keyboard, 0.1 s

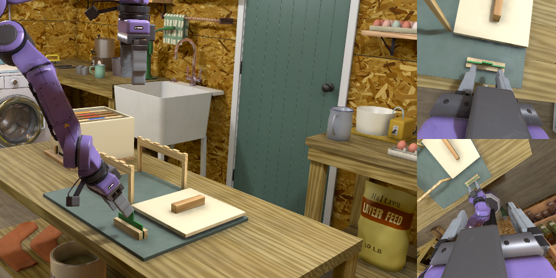R -161 162 1097, 0 100 0, 38 0 -93, 94. L -197 515 1173, 41 82 40, 70 0 -72, 46. Base. Camera 1464, 1 26 96, 100 -5 0

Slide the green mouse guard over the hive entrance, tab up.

L> d2 f5 w2 q1
